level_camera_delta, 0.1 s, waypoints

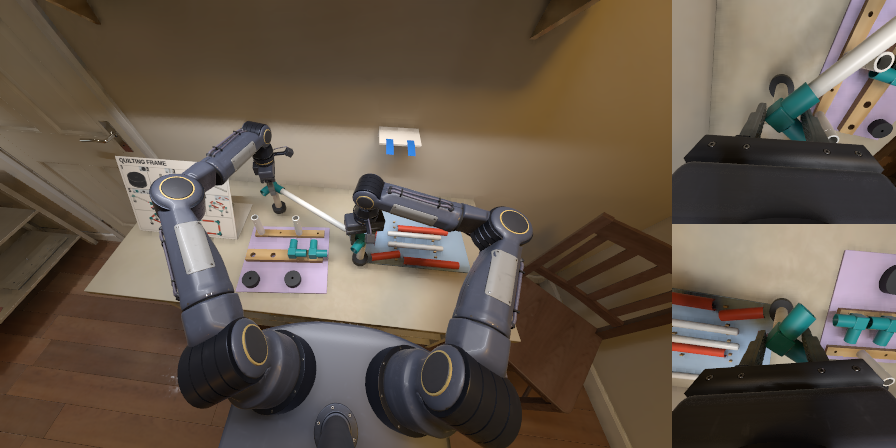R 83 624 386, 1 100 0, -99 1 -14, 50. L -243 618 622, -1 100 0, 16 0 -99, 50. Base. Camera 780, 0 81 58, 100 0 0

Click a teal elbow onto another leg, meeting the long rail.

R501499500500500500490 L500498500500501500490 B500500500
